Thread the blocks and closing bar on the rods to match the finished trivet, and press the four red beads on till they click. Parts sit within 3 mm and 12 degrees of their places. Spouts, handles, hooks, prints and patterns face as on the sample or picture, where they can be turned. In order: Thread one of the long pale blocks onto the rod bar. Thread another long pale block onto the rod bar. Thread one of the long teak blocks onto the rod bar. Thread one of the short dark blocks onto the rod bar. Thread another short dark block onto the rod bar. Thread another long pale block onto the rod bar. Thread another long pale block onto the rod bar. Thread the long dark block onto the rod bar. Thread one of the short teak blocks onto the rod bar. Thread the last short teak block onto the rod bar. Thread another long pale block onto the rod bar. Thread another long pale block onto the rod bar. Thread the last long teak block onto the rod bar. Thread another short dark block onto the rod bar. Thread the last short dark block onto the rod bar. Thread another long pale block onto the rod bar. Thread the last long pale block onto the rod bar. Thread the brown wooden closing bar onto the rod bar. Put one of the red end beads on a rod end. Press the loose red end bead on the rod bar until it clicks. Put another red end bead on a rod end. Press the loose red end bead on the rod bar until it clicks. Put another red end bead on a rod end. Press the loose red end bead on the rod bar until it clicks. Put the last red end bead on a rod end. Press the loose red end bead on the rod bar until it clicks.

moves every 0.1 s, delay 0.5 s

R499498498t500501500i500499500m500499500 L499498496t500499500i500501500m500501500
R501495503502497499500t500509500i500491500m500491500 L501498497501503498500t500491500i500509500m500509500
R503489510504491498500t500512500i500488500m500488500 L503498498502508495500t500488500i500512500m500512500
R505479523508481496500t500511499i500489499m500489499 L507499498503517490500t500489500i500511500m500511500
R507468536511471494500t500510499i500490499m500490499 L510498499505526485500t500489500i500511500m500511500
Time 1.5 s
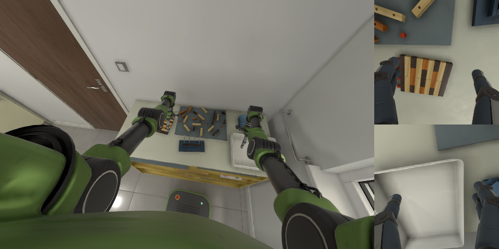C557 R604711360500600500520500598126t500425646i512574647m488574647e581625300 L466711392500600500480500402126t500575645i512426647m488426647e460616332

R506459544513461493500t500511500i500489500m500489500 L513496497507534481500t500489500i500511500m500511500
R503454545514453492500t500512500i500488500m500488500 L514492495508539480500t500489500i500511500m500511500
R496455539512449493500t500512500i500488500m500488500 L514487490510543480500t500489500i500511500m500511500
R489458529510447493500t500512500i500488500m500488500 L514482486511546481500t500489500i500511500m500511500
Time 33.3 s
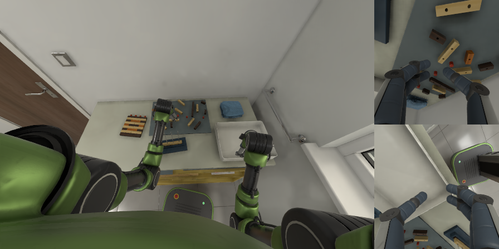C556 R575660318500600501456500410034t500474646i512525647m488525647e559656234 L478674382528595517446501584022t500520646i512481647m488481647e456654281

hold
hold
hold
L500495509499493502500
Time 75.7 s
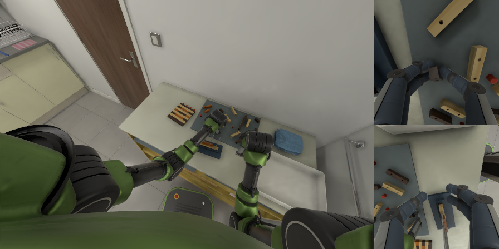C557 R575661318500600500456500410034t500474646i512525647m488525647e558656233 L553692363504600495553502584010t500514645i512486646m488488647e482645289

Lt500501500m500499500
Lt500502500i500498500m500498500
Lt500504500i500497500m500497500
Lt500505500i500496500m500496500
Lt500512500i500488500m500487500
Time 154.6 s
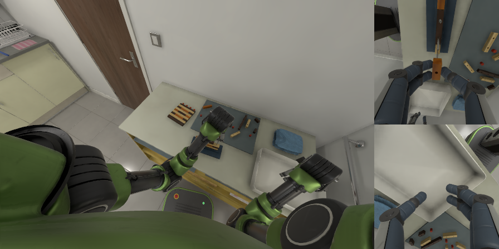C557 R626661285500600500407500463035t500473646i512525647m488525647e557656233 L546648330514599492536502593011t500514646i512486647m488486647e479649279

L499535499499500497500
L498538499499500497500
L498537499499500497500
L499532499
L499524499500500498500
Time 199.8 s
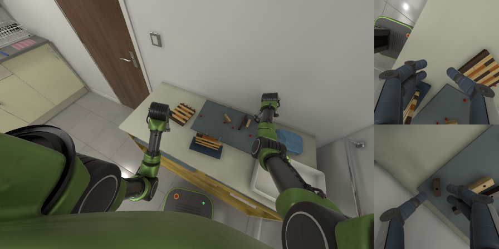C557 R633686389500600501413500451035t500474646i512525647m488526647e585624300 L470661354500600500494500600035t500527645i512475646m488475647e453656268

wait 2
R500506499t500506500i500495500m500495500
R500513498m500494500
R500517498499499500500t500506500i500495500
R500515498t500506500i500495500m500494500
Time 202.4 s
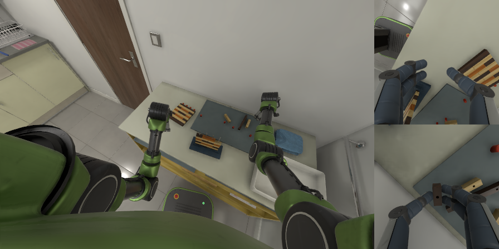C557 R628678385500600500415500447011t500487646i512516647m488515647e581631294 L470661354500600500494500600035t500527645i512475646m488475647e453656268

R444471464499487501500
R443472464499487501500
R443473463500487500500
R443473463500487500500
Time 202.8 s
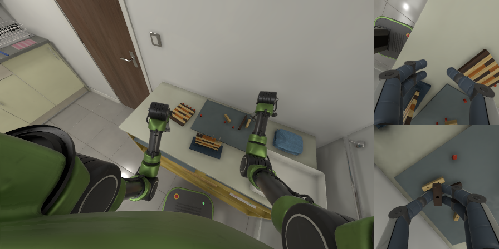C557 R609666373501600501424502435011t500487646i512516647m488515647e573642283 L470661354500600500494500600035t500527645i512475646m488475647e453656268

R443475463499486500500
R443476462499486501500
R442480461499487501500
R443483460499487501500
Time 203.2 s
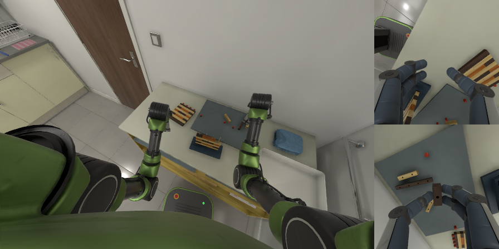C557 R589656360501600502436502423011t500487646i512516647m488515647e565647274 L470661354500600500494500600035t500527645i512475646m488475647e453656268

R443487460499487500500
R446491460498487500500
R456497466498490500500
R468500474498493501500
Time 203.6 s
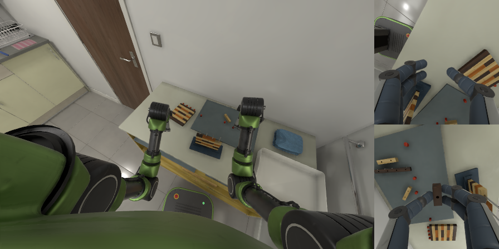C557 R569647347501600502449502414011t500487646i512516647m488515647e559651267 L470661354500600500494500600035t500527645i512475646m488475647e454656269

R482501485499496501500
R492500493
hold
hold
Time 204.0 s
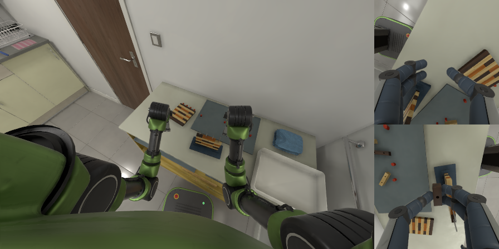C557 R551644333501600501463501407011t500487646i512516647m488515647e554653260 L470661354500600500494500600035t500527645i512475646m488475647e454656269

hold
R500500499
R500501500499499500500
R500502501498498501500t500504499i500496499m500495498
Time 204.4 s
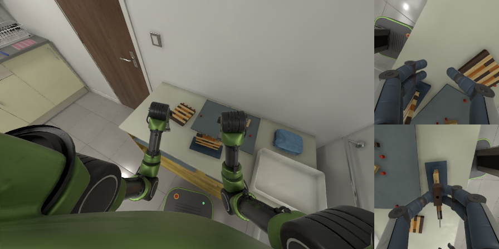C557 R546644330500600500466500406011t500487646i512516647m488515647e553653258 L470661354500600500494500600035t500527645i512475646m488475647e454656269

R500503501498497501500
R500503501498498501500
R501504500
R500504499
R500505499
R500505499
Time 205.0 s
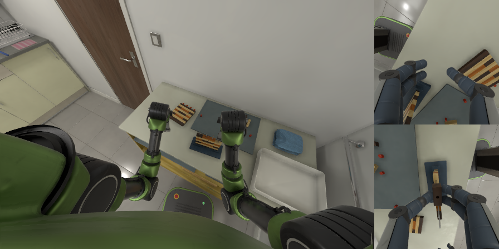C557 R546645330500600498468498405012t500486646i512516647m488515647e553653258 L470661354500600500494500600035t500527645i512475646m488475647e454656269

R500505499
R500504499
R500503499
hold
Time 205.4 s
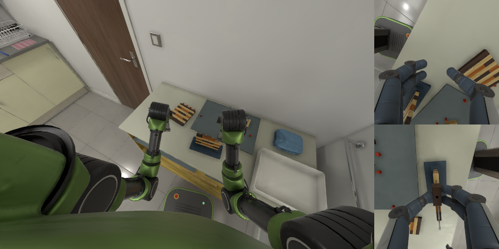C557 R546646330499600497469497405012t500486646i512515647m488514647e553653258 L470661354500600500494500600035t500527645i512475646m488475647e454656269

hold
hold
hold
hold
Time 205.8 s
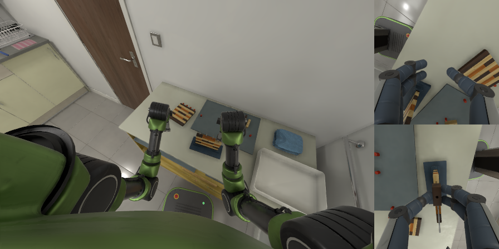C557 R546648330499600497469497405012t500486646i512515647m488514647e554654256 L470661354500600500494500600035t500527645i512475646m488475647e454656269

hold
R501499499
hold
hold
hold
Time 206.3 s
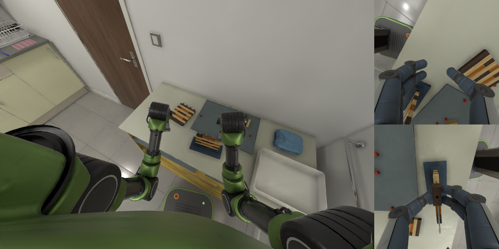C557 R546649330499600497469497405012t500486646i512515647m488514647e554654256 L470661354500600500494500600035t500527645i512475646m488475647e454656269

R500507498501499499500
R500516497501499498500
R500526497501499497500
R500530498501499496500
R500528498500499496500
R500522499
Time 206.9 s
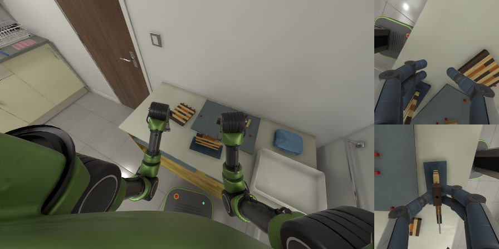C557 R547649330499600497469497405012t500486646i512515647m488514647e554654255 L470661354500600500494500600035t500527645i512475646m488475647e454656269

R500513499500500498500
R500506499500500499500
hold
hold
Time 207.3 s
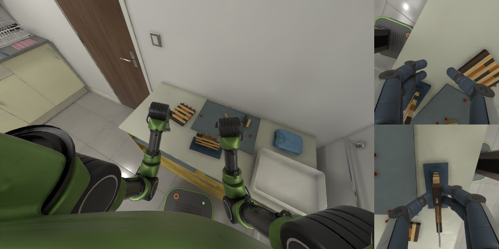C557 R547657330503600498470499405012t500486646i512515647m488514647e555655248 L470661354500600500494500600035t500527645i512475646m488475647e454656269

Rt500504499i500497499m500497499
Rt500501500i500499500m500499500
Rt500499500i500501500m500501500
Rt500498500i500502500m500502500
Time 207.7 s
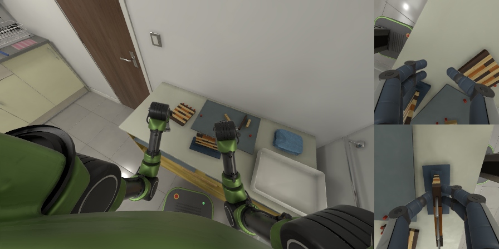C557 R546662330505600498470499404012t500486646i512515647m488514647e556656246 L470661354500600500494500600035t500527645i512475646m488475647e454656269

Rt500497500i500504500m500503500
Rt500496500i500505500m500504500
Rt500489500i500510500m500510500
Rt500490499i500506500m500508500
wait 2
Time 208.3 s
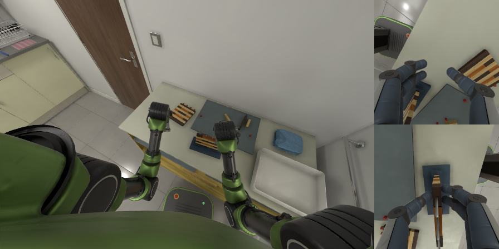C557 R546662330505600498470499404016t500484646i512518647m488516647e556656246 L470661354500600500494500600035t500527645i512475646m488475647e454656269

R500498499t500499500
R500489499t500501500
R501477499t500501500
R502461498502502501500
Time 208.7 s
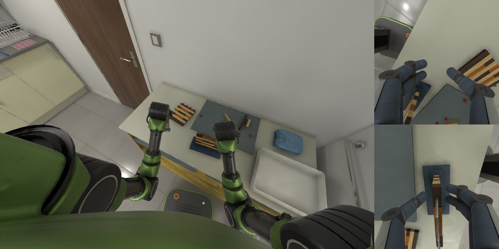C557 R546662330505600498470499404034t500474646i512525647m488525647e556656246 L470661354500600500494500600035t500527645i512475646m488475647e454656269

R504452499503504502500
R509457508504509502500
R514470520504513502500
R520491536503517502500
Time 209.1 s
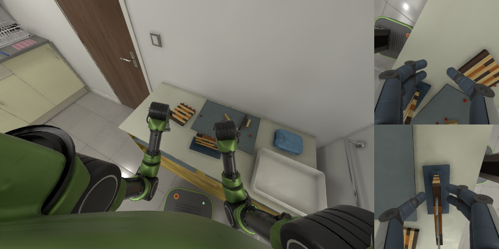C557 R546659330505600498470499404035t500473645i512525647m488525647e555655248 L470661354500600500494500600035t500527645i512475646m488475647e454656269

R524508549502519502500
R526521556501520501500
R526528557500520501500
R526533556500520500500
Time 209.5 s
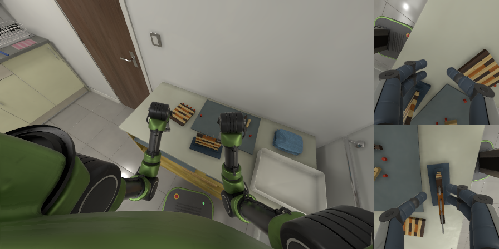C557 R549644333503600502462503408035t500474645i512525647m488525647e553653259 L470661355500600500494500600035t500527645i512475646m488475647e454656269

R525536554500519500500
R524539553500519500500
R523541551500519500500
R522543550501520501500
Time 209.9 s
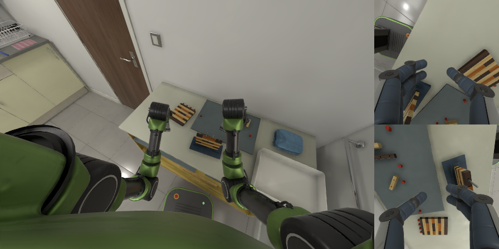C557 R558650352501600502441502419035t500474645i512525647m488525647e554649270 L470661354500600500494500600035t500527645i512475646m488475647e454656269

R522545549501520500500
R521545547501519500500
R521543544501518500500
R517536536501515501500
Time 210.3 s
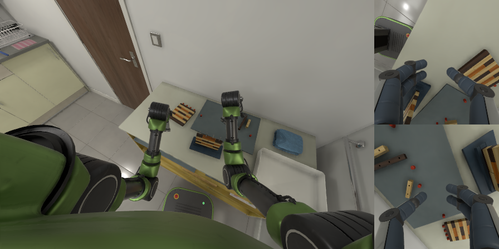C557 R566663371501600500423501436034t500474645i512525647m488525647e556644281 L470661354500600500494500600035t500527645i512475646m488475647e454656269

R512526526501511501500
R507515514501506500500
hold
R500501500
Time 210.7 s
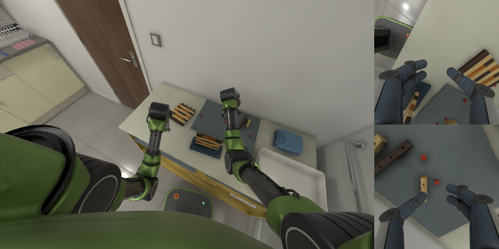C557 R574679388500600499410500456034t500474645i512525647m488525647e558634295 L470661354500600500494500600035t500527645i512475646m488475647e453656268

hold
hold
R500507499t500504500i500495500m500495500
R500514499t500505500i500494500
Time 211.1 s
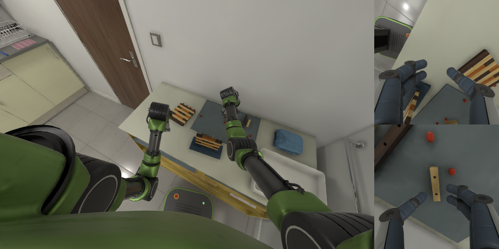C557 R577686395500600500406500465034t500474645i512525647m488525647e559627302 L470661354500600500494500600035t500527645i512475646m488475647e453656268

R499517499t500505500i500494500m500494500
R499514499t500505500i500494500m500494500
R499510499t500505500i500494500m500494500
R500506499t500505500i500494500m500494500
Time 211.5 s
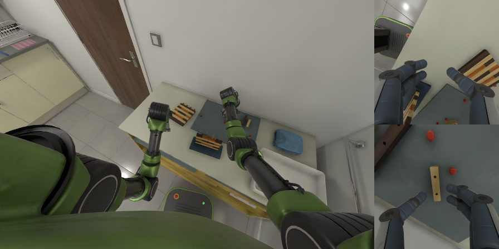C557 R577687396500600500406500465033t500474645i512524647m488524647e559627303 L470661354500600500494500600035t500527645i512475646m488475647e453656268

Rt500505500i500494500m500494500
Rt500505500i500494500m500494500
Rt500501499i500498499m500499499
Rt500504498i500496498m500497498
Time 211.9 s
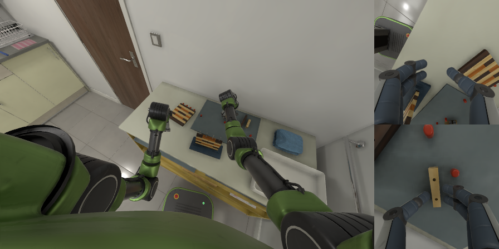C557 R577692396500600500406500465021t500480645i512518647m488518647e559627303 L470661354500600500494500600035t500527645i512475646m488475647e453656268

Rt500505498m500496498
hold
hold
R500497498
